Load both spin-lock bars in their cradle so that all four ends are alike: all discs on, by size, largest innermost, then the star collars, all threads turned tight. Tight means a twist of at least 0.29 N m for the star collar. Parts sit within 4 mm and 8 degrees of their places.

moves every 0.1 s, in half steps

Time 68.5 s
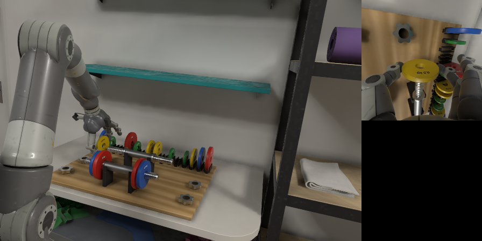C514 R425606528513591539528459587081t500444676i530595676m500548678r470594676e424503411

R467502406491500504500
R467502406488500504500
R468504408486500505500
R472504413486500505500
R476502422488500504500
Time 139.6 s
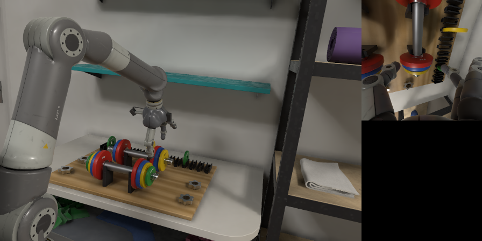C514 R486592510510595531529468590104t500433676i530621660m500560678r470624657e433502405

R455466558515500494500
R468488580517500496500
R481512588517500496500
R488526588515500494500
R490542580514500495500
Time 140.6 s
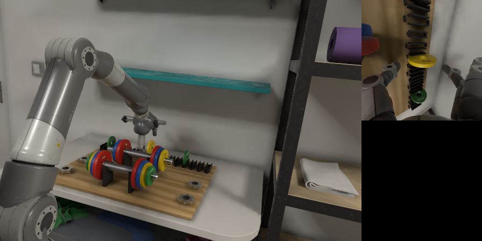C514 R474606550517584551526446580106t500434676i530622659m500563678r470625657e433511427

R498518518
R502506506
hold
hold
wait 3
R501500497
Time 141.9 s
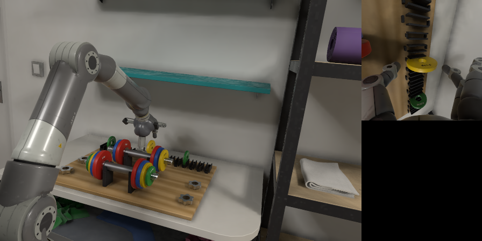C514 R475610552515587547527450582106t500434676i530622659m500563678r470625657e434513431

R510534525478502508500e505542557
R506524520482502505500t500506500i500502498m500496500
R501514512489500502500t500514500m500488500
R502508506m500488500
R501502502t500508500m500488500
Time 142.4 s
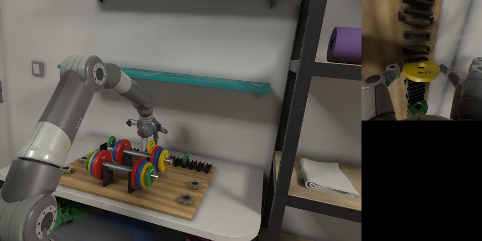C514 R476615556513592537529461587086t500444676i530622660m500553678r470625657e435521442

Rt500492500m500488500
Rt500499500m500491499r500499501
Rt500514499i500499500m500474496r500494505
Rt500529497i500496503m500457489r500493506
Rt500531496i500493505m500453486r500493506
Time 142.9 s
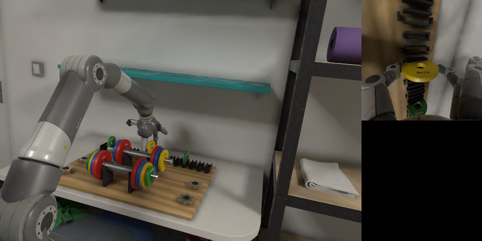C514 R476615556513592538529460587082t500443676i530615665m500548678r470619661e435521442

Rt500535494i500494504m500448483r500492506
Ri500497502r500492506
R501498497i500499500r500492506
R501486497512500496500r500492505
R499468496526500492500r500492505
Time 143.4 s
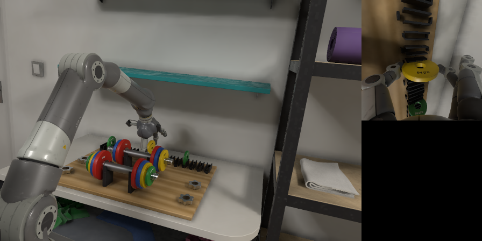C514 R476615556514590540528457586081t500444676i530604673m500548678r470609669e435520440

R492444496523500494500
R479430498512500496500i500505497r500494503
R455430502500500500500
R430436500489500502500
R413450497486500505500r500496502
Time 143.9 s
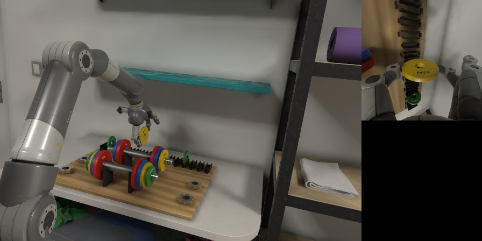C514 R464597556515587546527451583081t500444676i530607671m500548678r470600674e429513432

R405464493486500505500
R405480485488500504500
R403496479488500504500r500497501
R408512469486500505500
R416520459486500505500
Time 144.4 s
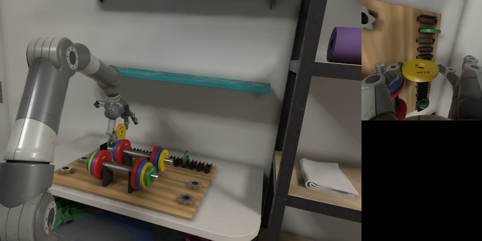C514 R438597550512593535529463588081t500444676i530608671m500548678r470595676e420512430

R428528445486500505500
R443536435486500505500
R462540434486498505500
R475534439488500504500
R498522455491500504500
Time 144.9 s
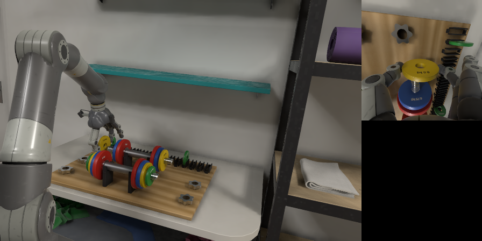C514 R426607533508597525530474592081t500444676i530607671m500548678r470595676e417508423

R517508471
R518500488
hold
hold
hold
hold
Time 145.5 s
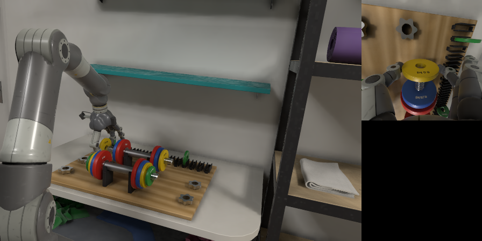C514 R429608530507597523530475592081t500444676i530608671m500548678r470595676e418507421

R511496495
R520496491
R525494490
R526494492
R534496489
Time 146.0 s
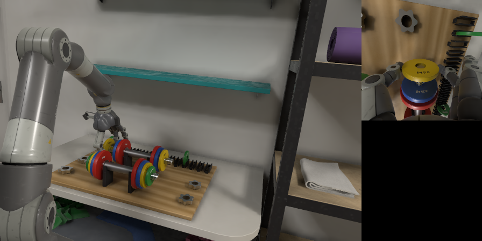C514 R434607529507597523530475592081t500444676i530608671m500548678r470595676e420506420

R543498485
R539498486
R528500491t500526497m500460490
R515498494t500509500m500486499
R509498496t500499500m500501500
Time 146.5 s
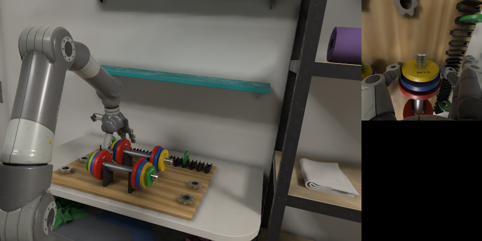C514 R442608526507597523530475592082t500444676i530608671m500549678r470595676e422506418

Rt500498500m500502500
Rt500497500m500502500
Rt500496500m500503500
Rt500490500i500508494m500513500r500514492
R502500499t500489500i500507495m500515500r500520489
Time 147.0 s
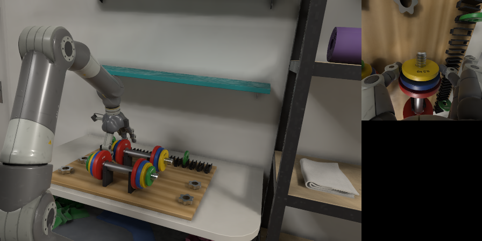C514 R443607526507597523530475592095t500437676i530609670m500555678r470598675e422506418

Rt500493500i500513490m500510500r500520488
Rt500501500m500502500r500516489
Rt500504500i500506495m500498500r500510492
Ri500505495r500507494
Ri500505496
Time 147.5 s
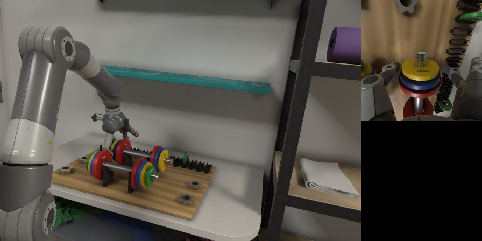C514 R443608526507597523530475592106t500434676i530620661m500564678r470622660e423506418

R497500499r500503497
hold
R500500500r500503497
Rr500504496
R496488498
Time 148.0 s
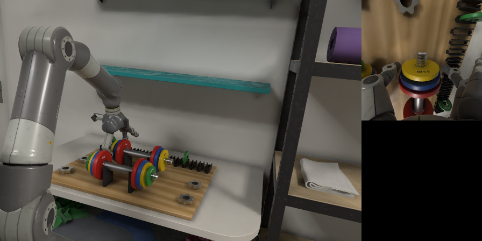C514 R442607526507597523530476592105t500435676i530625657m500563678r470622660e422506418

R488466494
R473466504506500498500r500503497
R458492524515500494500
R449518550522500492500t500505500m500496500
R448526572525500490500
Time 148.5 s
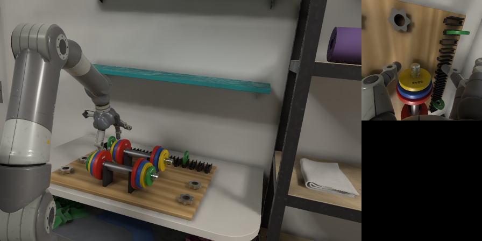C514 R434604531511594533529465589103t500436676i530625657m500562678r470621660e420505416

R456524588523500491500m500496500
R468520598520500494500m500495500
R477516601518500495500t500502500
R479514600517500496500t500502500m500496500
R481510588512500496500t500503500m500498500
